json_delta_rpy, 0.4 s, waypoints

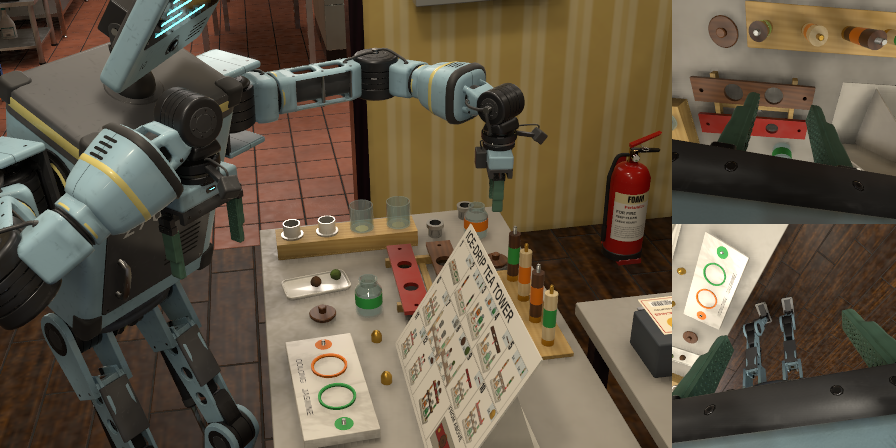R 399 -166 434, 0 0 -100, 0 -100 0, 110. L 497 535 235, -1 0 -100, 56 -83 0, 48. Base. Camera 1224 -881 1055, -55 68 -48, 79 61 -6

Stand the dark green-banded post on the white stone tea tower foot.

{"right": {"position": {"x": 0.3, "y": 0.0, "z": -0.1}}, "left": {"position": {"x": 10.4, "y": 64.9, "z": -71.8}, "rotation": {"roll": 0.7, "pitch": -0.3, "yaw": 6.2}}, "base": {"forward": -0.2, "left": 0.1, "turn_left": 0.0}}
